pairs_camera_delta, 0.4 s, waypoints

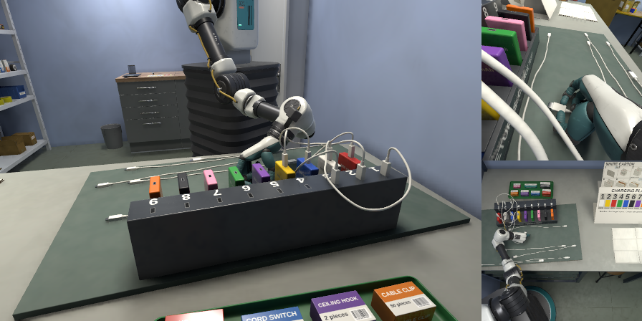R 33 71 698, -2 100 -8, -100 -2 6, 4, tips 17 33 106, 19 60 108, 7 44 64, -10 40 58, -21 40 52. Base. Camera 347, -2 -92 -39

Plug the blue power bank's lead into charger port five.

position x=-1 y=-10 z=-3 rotation rx=+0.0 ry=+0.0 rz=+0.0 grip=-4 thumb thumb_x=+2 thumb_y=+7 thumb_z=-3 index index_x=+1 index_y=-8 index_z=-4 middle middle_x=+0 middle_y=+1 middle_z=-1 ring ring_x=+0 ring_y=+1 ring_z=-1 little little_x=+0 little_y=+1 little_z=-1 | base forward=+0 left=+0 turn_left=+0.0
